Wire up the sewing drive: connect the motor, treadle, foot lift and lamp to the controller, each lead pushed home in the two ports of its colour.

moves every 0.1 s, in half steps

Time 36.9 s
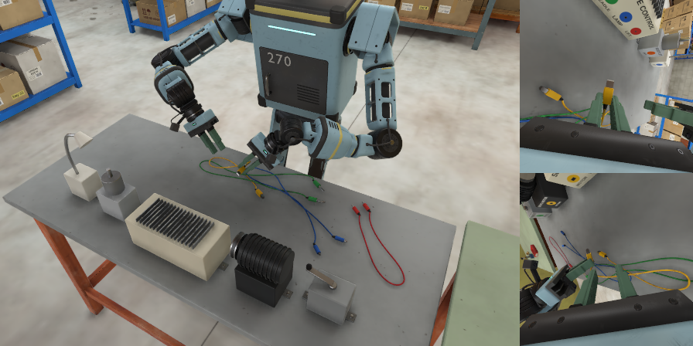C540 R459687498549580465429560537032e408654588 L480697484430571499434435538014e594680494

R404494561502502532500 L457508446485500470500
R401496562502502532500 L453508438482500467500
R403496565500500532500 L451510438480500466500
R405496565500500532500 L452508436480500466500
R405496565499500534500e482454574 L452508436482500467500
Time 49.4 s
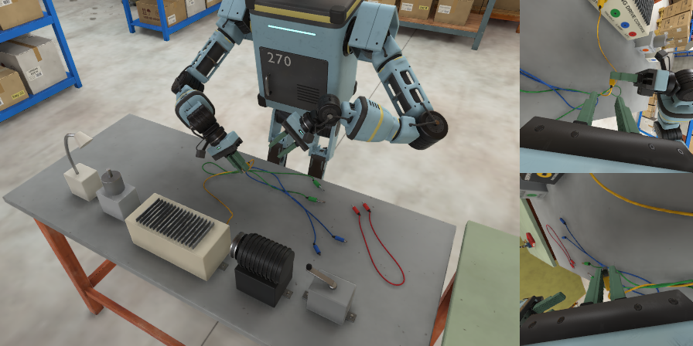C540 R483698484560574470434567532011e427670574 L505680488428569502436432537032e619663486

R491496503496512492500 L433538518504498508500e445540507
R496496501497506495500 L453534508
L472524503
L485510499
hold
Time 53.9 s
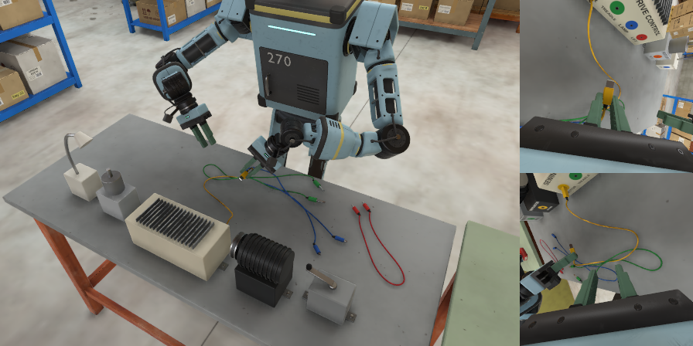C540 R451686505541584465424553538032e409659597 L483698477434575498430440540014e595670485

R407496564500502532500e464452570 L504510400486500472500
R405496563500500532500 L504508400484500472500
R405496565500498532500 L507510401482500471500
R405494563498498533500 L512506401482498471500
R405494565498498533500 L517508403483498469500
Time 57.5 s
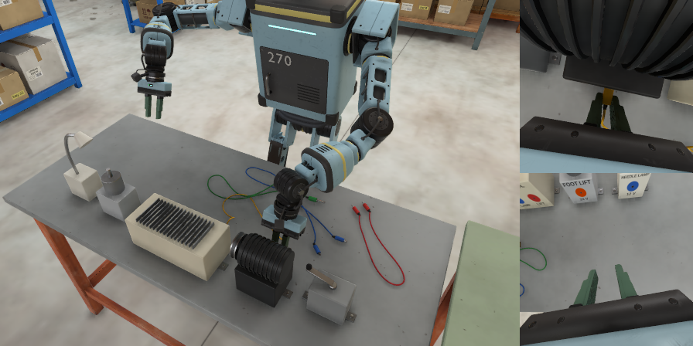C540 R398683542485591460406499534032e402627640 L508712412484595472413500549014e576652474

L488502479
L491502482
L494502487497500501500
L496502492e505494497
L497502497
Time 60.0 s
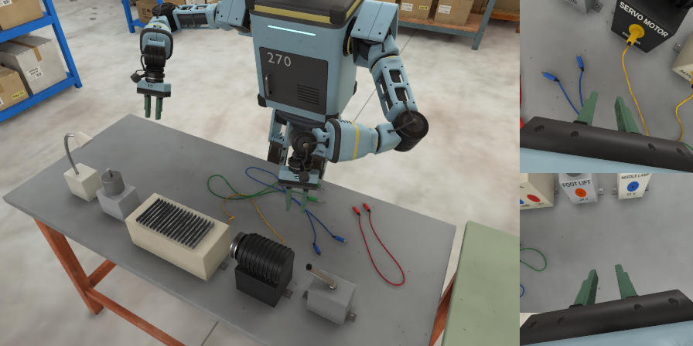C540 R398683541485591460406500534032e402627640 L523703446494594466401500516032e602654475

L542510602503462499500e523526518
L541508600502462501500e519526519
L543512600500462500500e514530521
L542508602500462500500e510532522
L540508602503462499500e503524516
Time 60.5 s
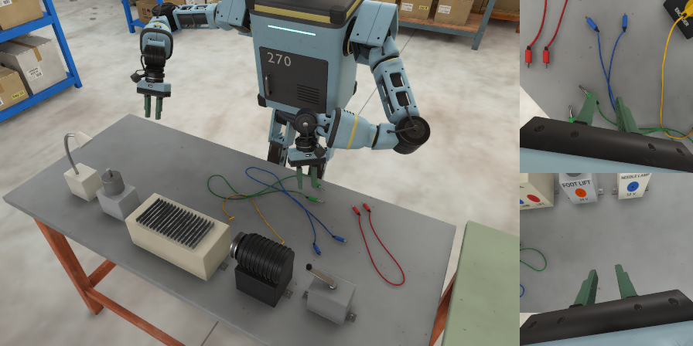C540 R398683542485591460406500534032e402627640 L535705473506594466402499481032e607662481

R500500500 L538510601503464499500e497508503
L538508595501466498500e492494493
L536508588501468498500e489488490
L527506566503476499500e486488491
L517504544502484501500e488490492
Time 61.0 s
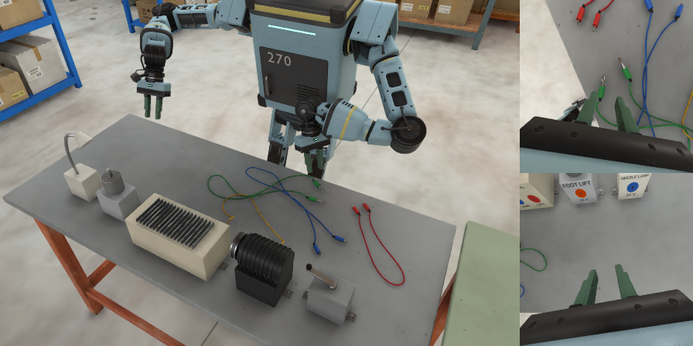C540 R398683542485591460406500534032e402627640 L544707495515594470411500455032e606661480

L508504521e494496494
L502502507501496498500e497500497
hold
hold
hold
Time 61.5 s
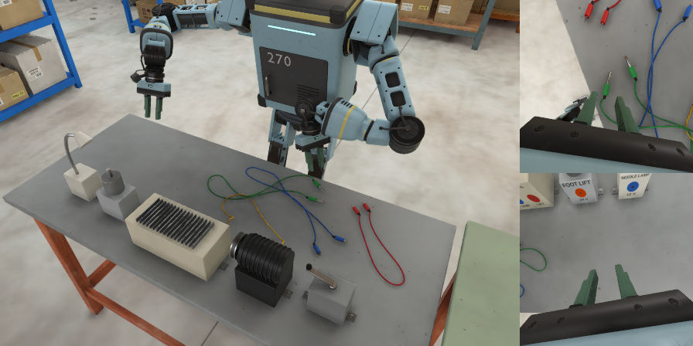C540 R398683541485591460406500534032e402627640 L545707497517594470412501452032e604661479

L501512496
L503528492
L506548489
L508560488499498502500
L508556490
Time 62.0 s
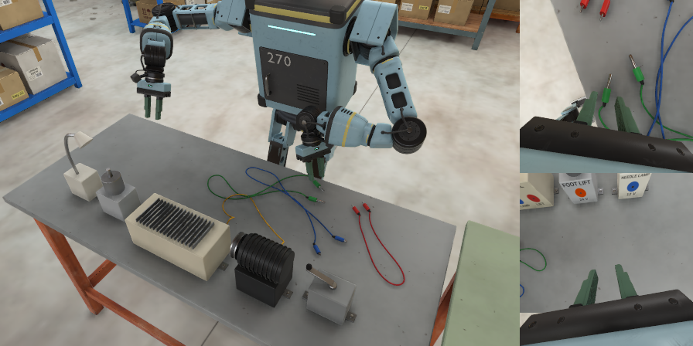C540 R398683541485591460406500534032e402627640 L546718494517594470413500451032e607663481

L504544495
L499530497
L499522502
Le499498497
hold
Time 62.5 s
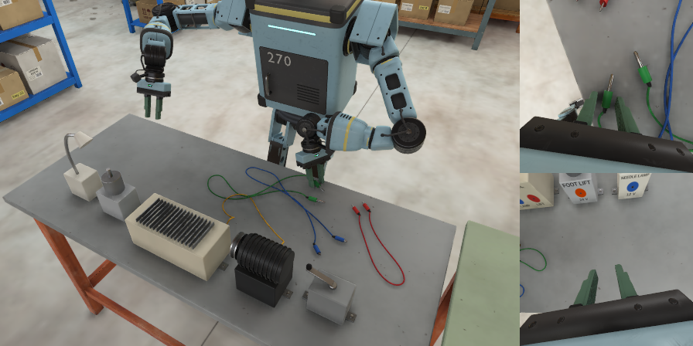C540 R398683542485591460406500534032e402627640 L546723494517594470413500451032e608664483

hold
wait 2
L500510500502500501468
hold
hold
L502510501
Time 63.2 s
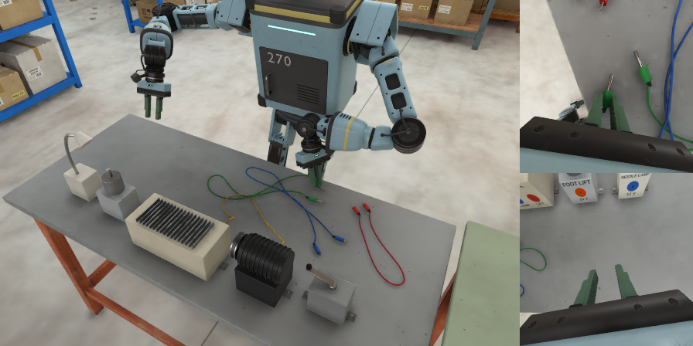C540 R398683542485591460406500534032e402627640 L546723494517594470413500451013e608664482

hold
hold
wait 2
L500494500500502500500
L501474498500506500500
L496440486500512500500
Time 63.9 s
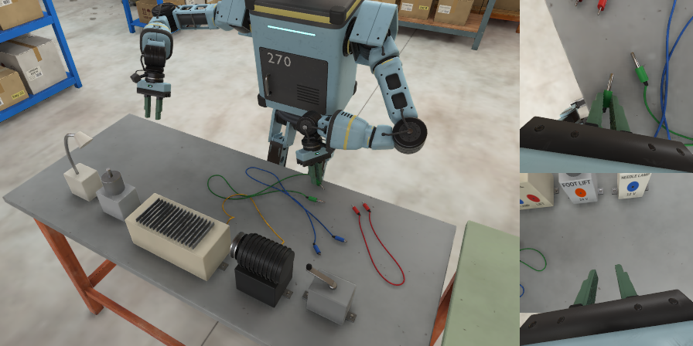C540 R398683541485591460406500534032e402627640 L546719493515594470411500454013e608663482

L489420475500520500500
L482424448500528500500
L475444422500532500500e509440472
L469466403500534500500
L465484396500534500500
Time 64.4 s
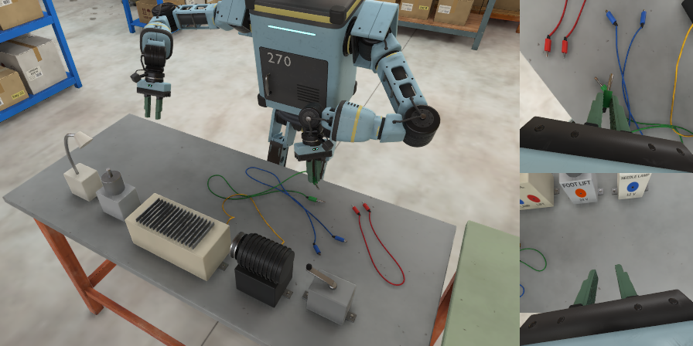C540 R398683541485591460406500534032e402627640 L539704475507594467402500480013e610650475

L466494394500534500500
L466494394498534499500
L466496394498532499500e489474488
L465496396500532500500e485476489
L467496394500534500500e480482489
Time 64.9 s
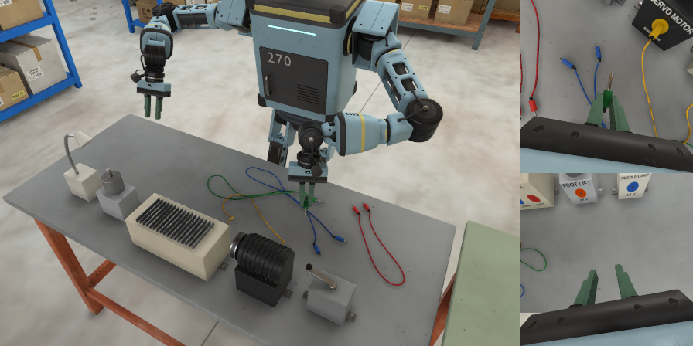C540 R398683541485591460406500534032e402627640 L530702446497594467401500511013e609643472

L471498396500534500500e478486491
L480498394498534499500e478486491
L493496394497534501500
L512500401500534500500
L527500412500530500500
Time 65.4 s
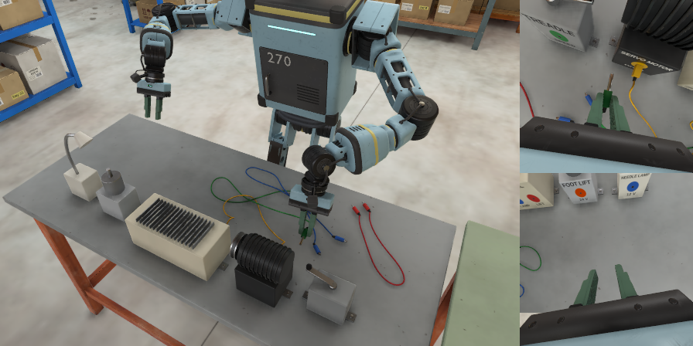C540 R398683541485591460406500534032e402627640 L528701418486594470409500541013e604640470

L529500438500522500500
L523502461498514499500
L512502483498508499500
hold
hold
hold
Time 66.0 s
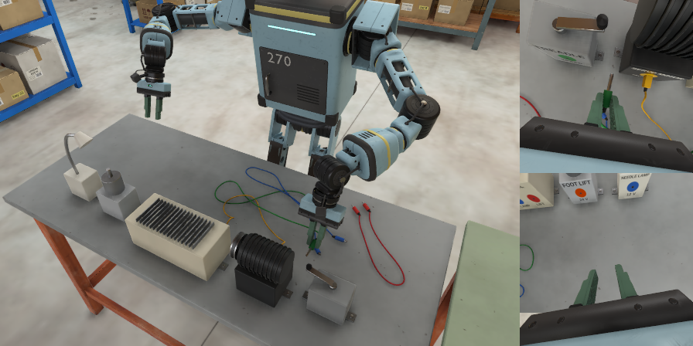C540 R398683541485591460406500534032e402627640 L532701410483594470413500550013e605639470

L500500500
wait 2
L510506495
L525514487
L545524477500498500500
L559530469
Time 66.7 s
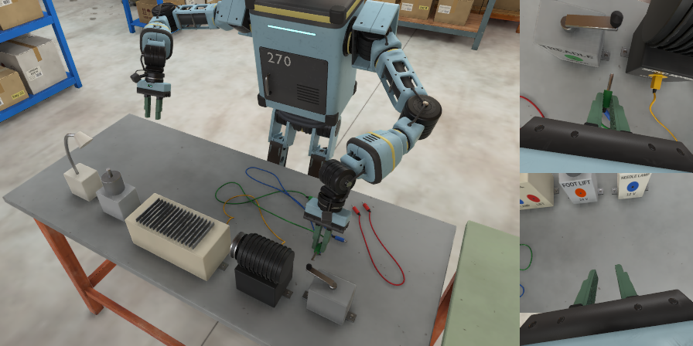C540 R398683542485591460406500534032e402627640 L537704408483594470413500549013e607640471

L564534464502498501500
L563534464
L546526463
L523518461
L502508467
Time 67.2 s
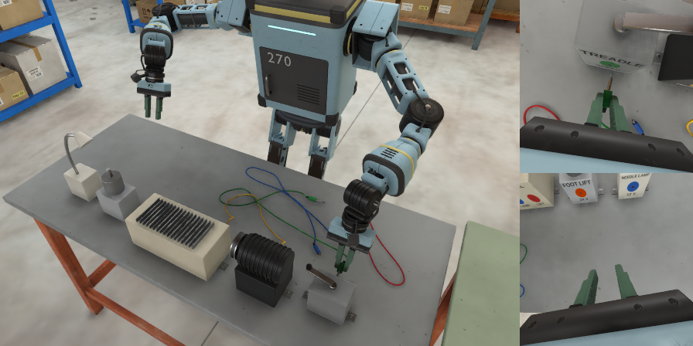C540 R398683542485591460406500534032e402627640 L550711398483594471413499548013e608643472

L493502477
L489498482
L490498484
L493500489
hold
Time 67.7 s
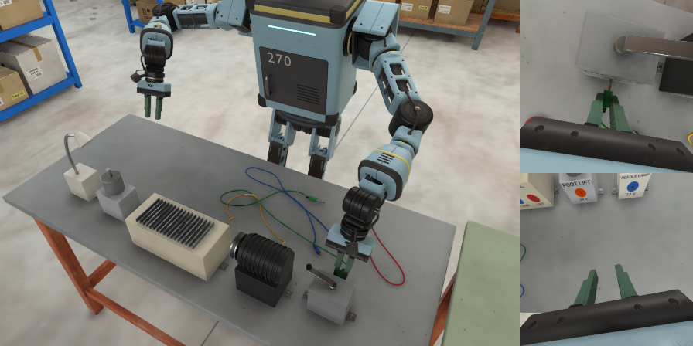C540 R398683541485591460406500534032e402627640 L549712393483594471412499548013e601643471

hold
hold
L496500492
L490500484
L485500476
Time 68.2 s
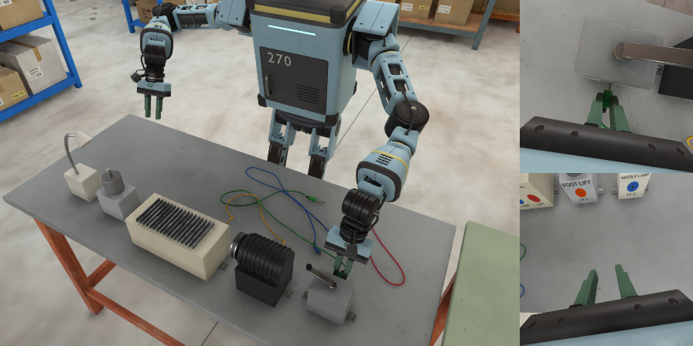C540 R398683542485591460406500534032e402627640 L548712391483594471413499548013e598643470

L483502469497500501500
L483502469
L485502474
L488502479
hold
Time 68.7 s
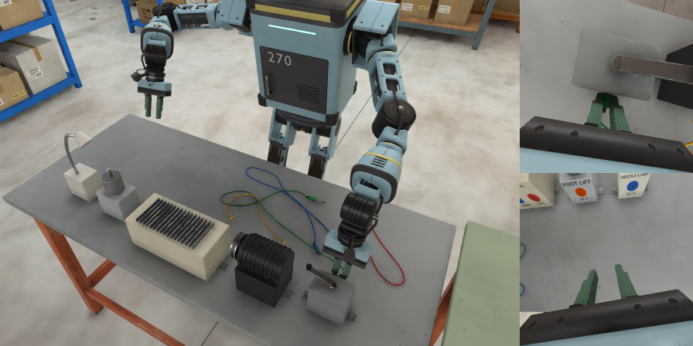C540 R398683542485591460406500534032e402627640 L546711388483595472412499548013e589643470

L492502485496500501500
L495502490
L497502495
L498502499497500501500
Le507494498
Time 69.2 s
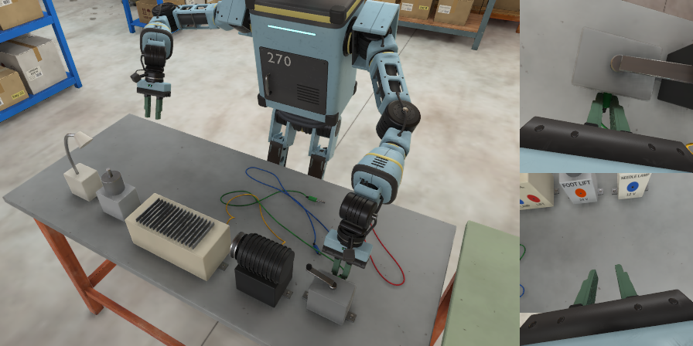C540 R398683541485591460406500534032e402627640 L546712388484594471412499548013e592643470

hold
hold
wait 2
L498500499499500502519
hold
hold
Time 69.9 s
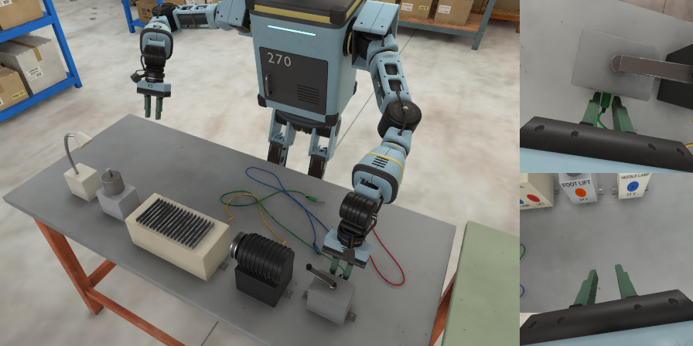C540 R398683541485591460406500534032e402627640 L546712388483594471412499548029e593642470

hold
hold
hold
L503488505
L506470513
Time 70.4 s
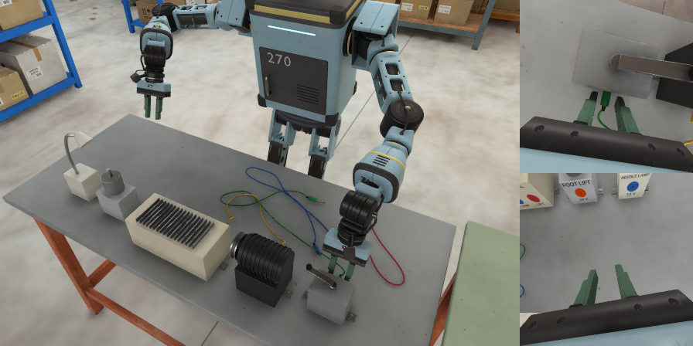C540 R397683541485591460406500534032e402627640 L546710389483594471412499548032e594642469

L518452527500494500500
L529446545500488500500
L541462562500478500500
L546484570500468500500
L549498569500464500500
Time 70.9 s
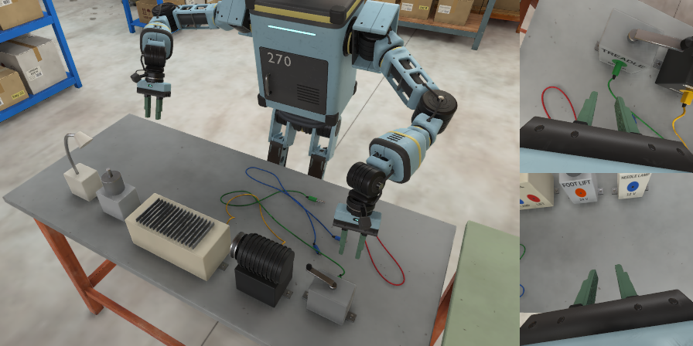C540 R398683542485591460406500534032e402627640 L556701404489594467405500530032e616637472

L548500560500462500500e560488522
L547502556502462501500e550488521
L546502553502462501500e546490521
L547504556500462500500
L547502556500464500500
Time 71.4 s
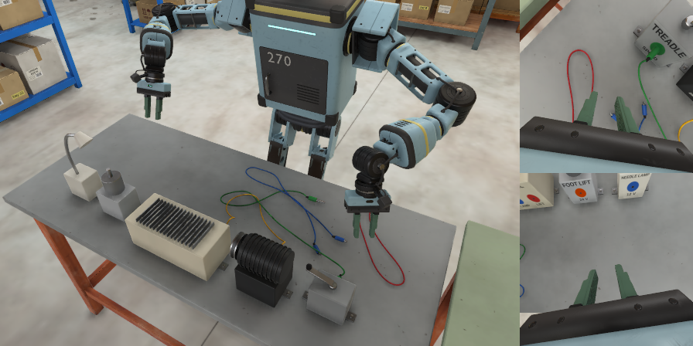C540 R398683541485591460406500534032e402627640 L569701419501594466400499495032e631635479

L548502554502464501500
L548502554500462500500
L548502554500462500500
L548502554500464500500
L548502554500464500500
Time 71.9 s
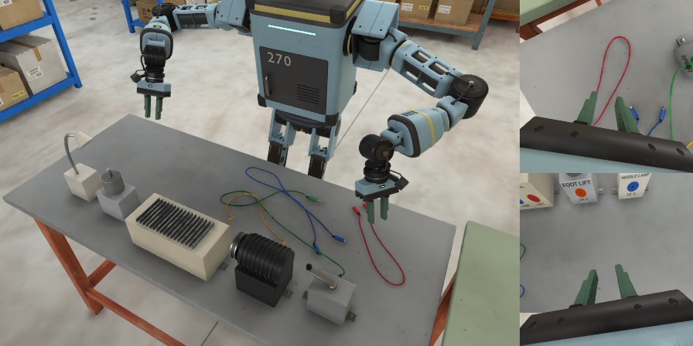C540 R398683541485591460406500534032e402627640 L582702434513594468408499461032e641633485

L547502556502462501500
L546502553502462501500
L546502553501464498500
L548502554501464498500
L547502556500462500500
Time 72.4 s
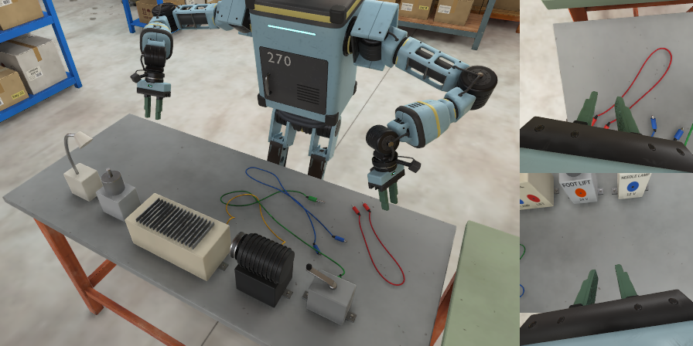C540 R398683541485591460406500534032e402627640 L595702449523594475427500432032e649629492

L548502554500462500500
L548502554502464501500
L544502550502466501500
L539502547500468500500
L530502537501476498500
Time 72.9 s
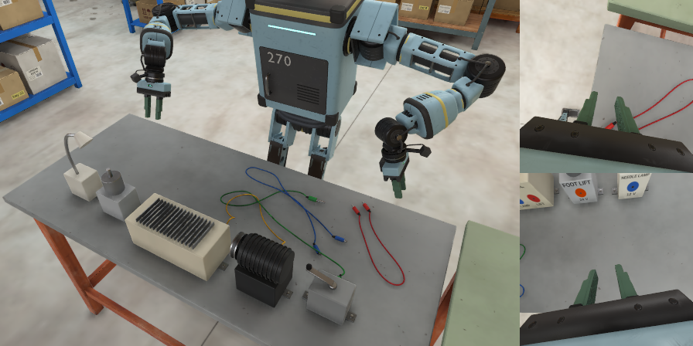C540 R398683542485591460406500534032e402627640 L607703463530594483452500412032e656624499

L520502523501484498500
L510500509500492500500
hold
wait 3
B500499500
B501496500
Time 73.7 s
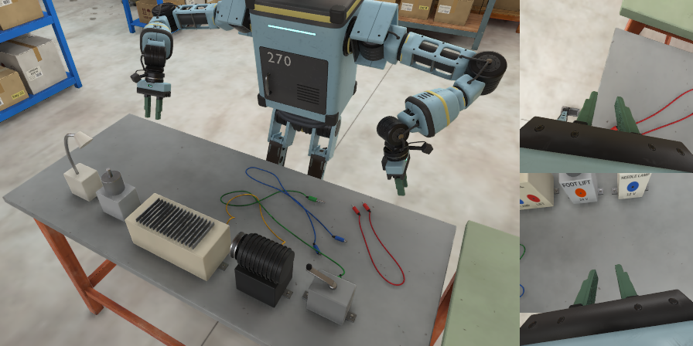C540 R398683542485591460406500534032e402627640 L608703465531594485457500410032e657623501

B503492500
B505487500
B507482500
B508478500
B510475500
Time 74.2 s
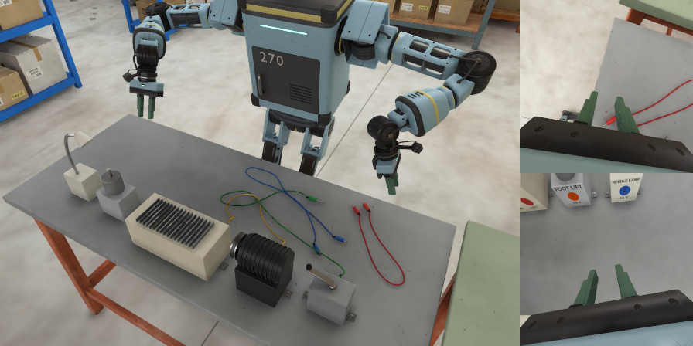C540 R389683543485591460406499534032e394627641 L600703466531594485457500410032e649623502

L499500502 B511472500
B512469500
B513467500
B513465501
B514463501
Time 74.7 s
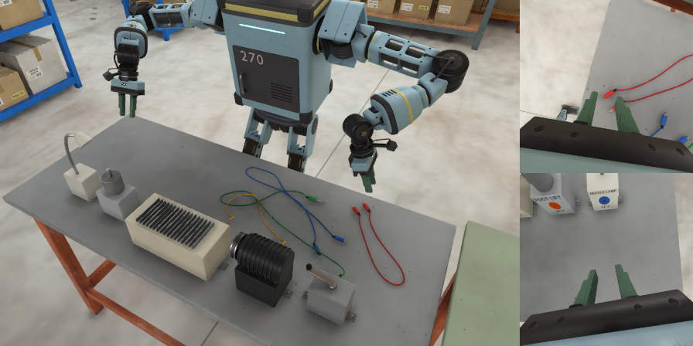C540 R371683545485591460406500534032e376627644 L582703469531594485457500410032e631623505

B514463500
B514463500
B514463500
B514463500
B513465500
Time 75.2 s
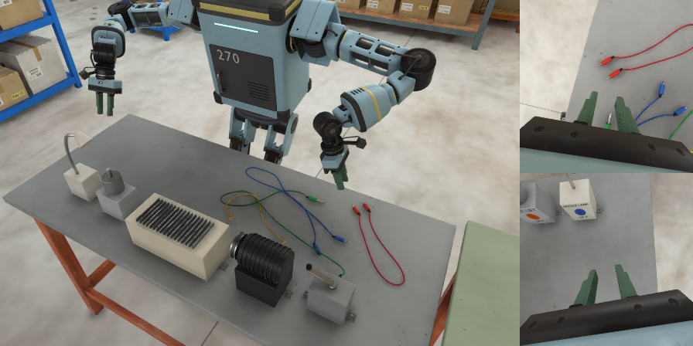C540 R350683549485591460406500534032e354627647 L561703472531594485457500410032e609623508

B513467500
B512470500
B511472500
B509476501
B508479501
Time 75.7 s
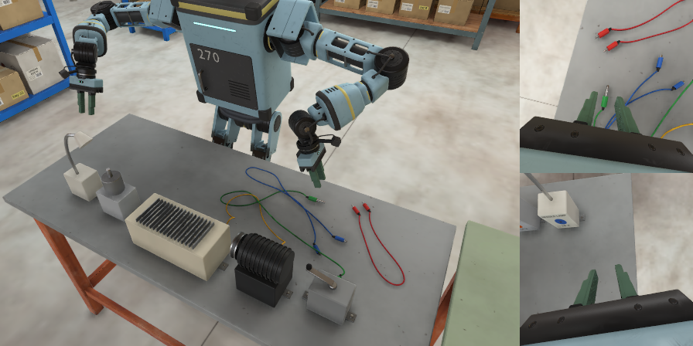C540 R332683551486591460406500533032e337627649 L543703475531594485457500410032e592623511

B506483500
B505488500
B503492500
hold
hold
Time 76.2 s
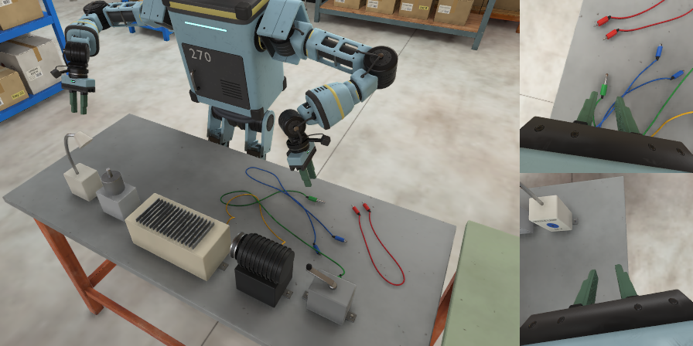C540 R326683552486591460406500533032e330627650 L537703476531594485457500410032e586623512

hold
hold
hold
hold
hold
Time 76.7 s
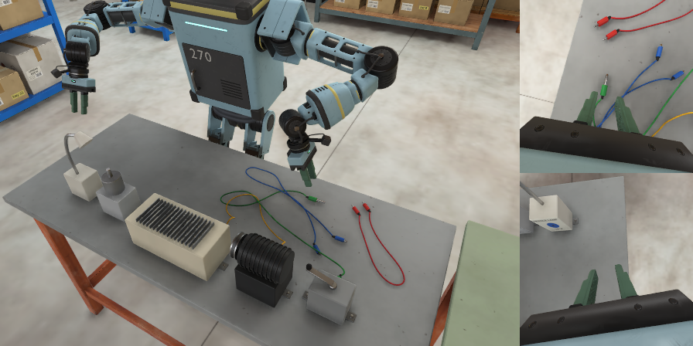C540 R326683552486591460406500533032e331627650 L537703476531594485457500410032e586623512

hold
L502512501
L504528499
L506552500
L508568501
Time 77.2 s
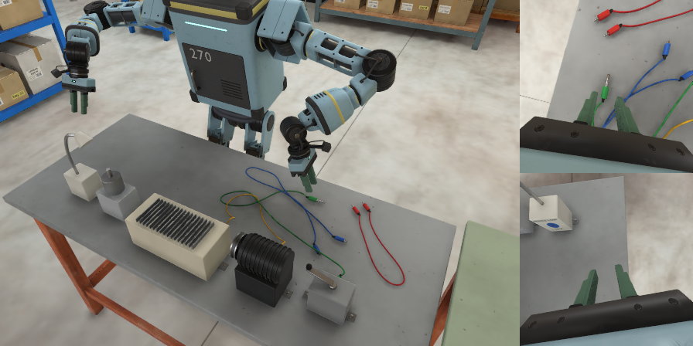C540 R326683552486591460406500533032e331627650 L538711476531594485457500410032e585625511

L506570500500502500500
L504560499
L502542501
L499526502
L500512500
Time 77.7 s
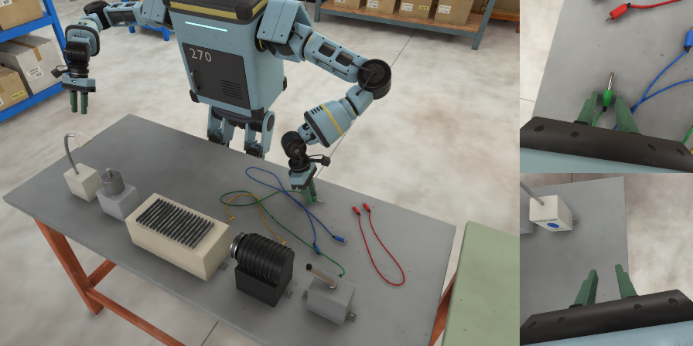C540 R326683552486591460406500533032e331627650 L539723475531594485457500410032e583631509

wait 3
L500506500
hold
hold
L500506500502500501468
hold
hold
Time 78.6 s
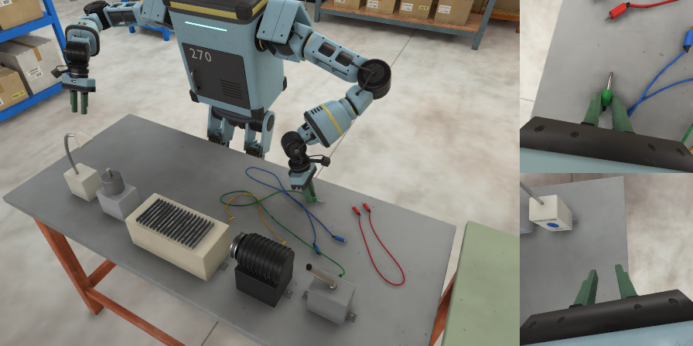C540 R326683552486591460406500533032e331627650 L539723475531594485457500410014e582631508

hold
hold
hold
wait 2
L501490503500504500500
L502470501500510500500
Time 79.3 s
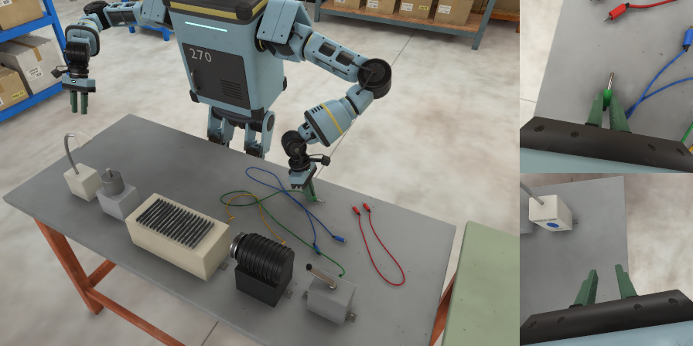C540 R326683552486591460406500533032e330627650 L539722476530594484455500411013e583630509

L496442494500520500500
L486426491500530500500
L476430484500534500500
L466446476501536498500
L455466470501536498500
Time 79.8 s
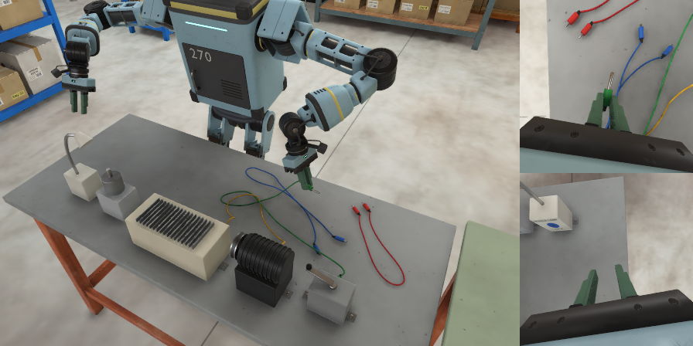C540 R326683552486591460406500533032e331627650 L533705471525594476431500428013e586624511

L446482465500538500500
L442492464500538500500
L441494462500538500500
L440496463500538500500
L440498463499538502500
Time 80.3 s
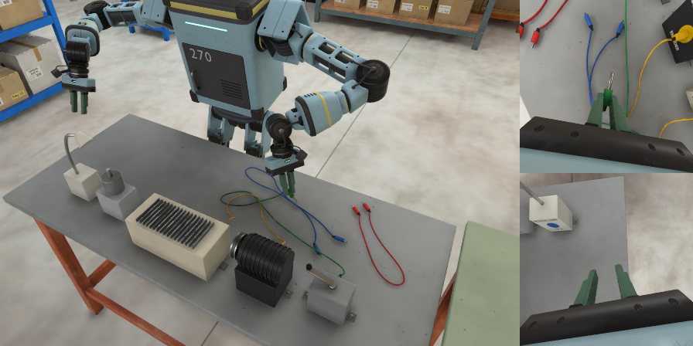C540 R326683552486591460406500533032e330627650 L517703462515594469409500457013e579630505

L440498463499536502500e470510471
L441496462500536500500e468512470
L441496462500538500500
L440498463500538500500
L440494463500538500500
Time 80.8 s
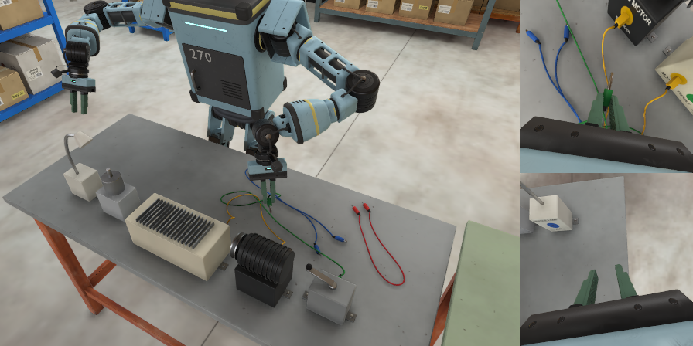C540 R326683552485591460406500533032e330627650 L501702451503594466400500492012e571634497

L439496467500538500500
L438498471499538502500
L437498475500538500500
L436498483500538500500
L436498489500536500500
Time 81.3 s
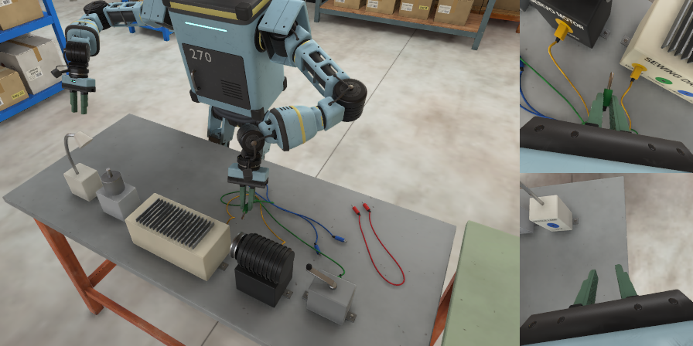C540 R326683552485591460406499533032e330627650 L484701445491594467404500527012e561638491

L437500494500534500500
L439500499500532500500e464502482
L455500502499526502500
L472500501499516502500
L487502502500508500500
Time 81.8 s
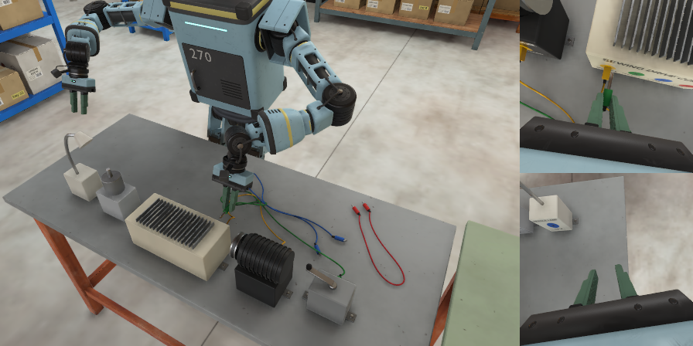C540 R326683552486591460406500533032e330627650 L472701444483594470413500549012e553639487

hold
hold
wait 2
L492506504
L484516511
L472528520
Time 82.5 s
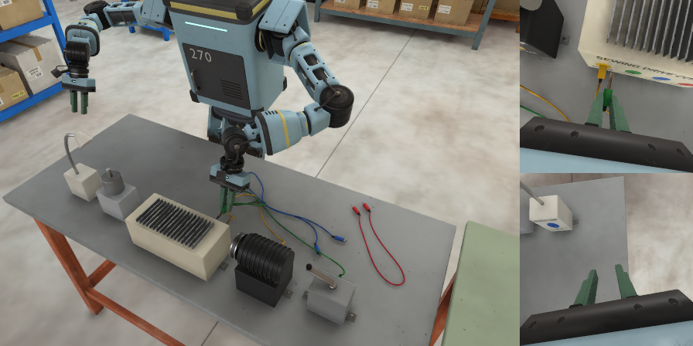C540 R326683552486591460406500533032e331627650 L469703446483594470413500549012e551640487

L460536525
L456540525
L455538521499498502500
L465526503
L475510486
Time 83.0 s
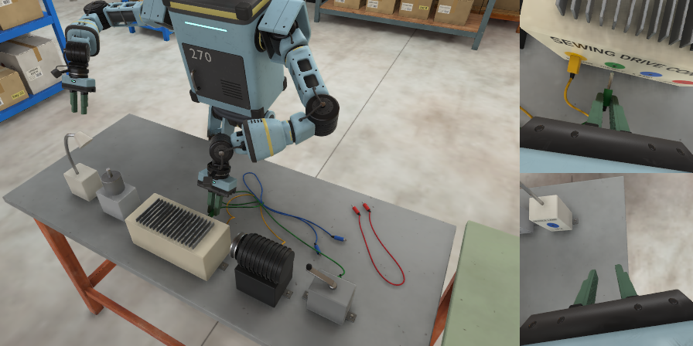C540 R326683552486591460406500533032e330627650 L459712449483594470412500548012e542647486

L484500478
L489500482
L490500484
L492498485
hold
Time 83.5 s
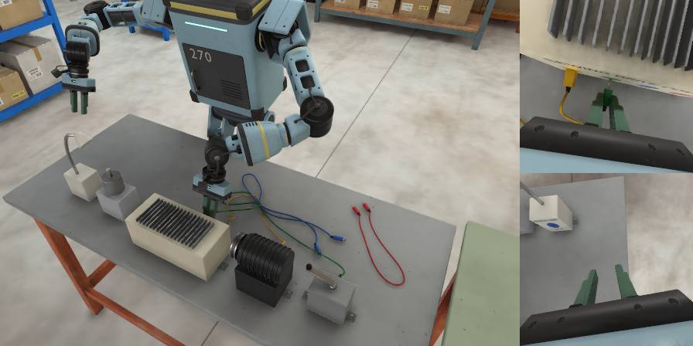C540 R326683552486591460406500533032e330627650 L456712445483594470412499548012e538647485

hold
L499498497
hold
L497498495
L495498490
L491500482
L485500474
L483500469497500501500e477494492
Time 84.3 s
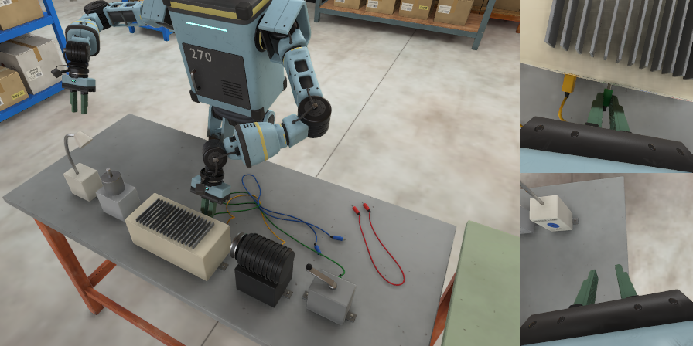C540 R326683552485591460406499533032e330627650 L455712443483594471412499548012e535648484

L483502467
L485502470
hold
hold
L490500478
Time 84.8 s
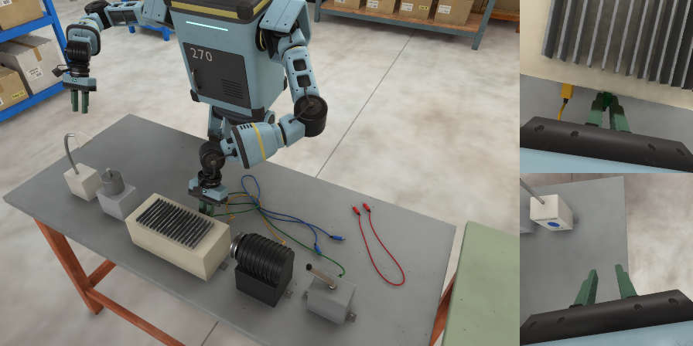C540 R327682553485591460406500533032e331627650 L454712441484595472412500548012e533647484

L493500483495500503500
L496500488
L498500493
L498500493497500503500
hold
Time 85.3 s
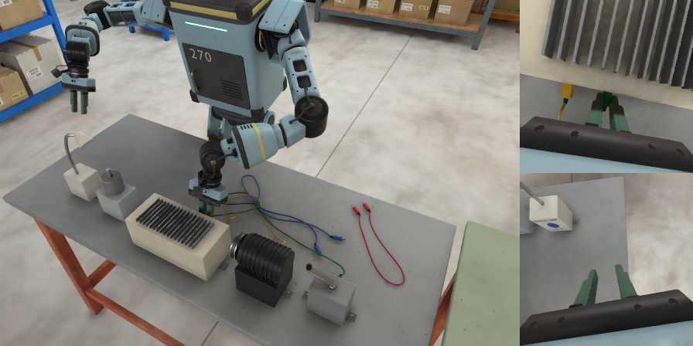C540 R326683552485591460406500533032e330627650 L454712441484594471413500548012e534647484

hold
L496500492497500501520
hold
hold
hold
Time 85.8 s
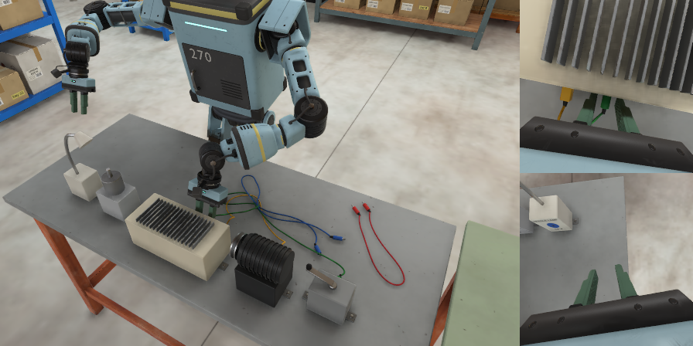C540 R326683552486591460406500533032e330627650 L453712440483594471413499548032e534647484

L501500503
hold
hold
hold
L503484505
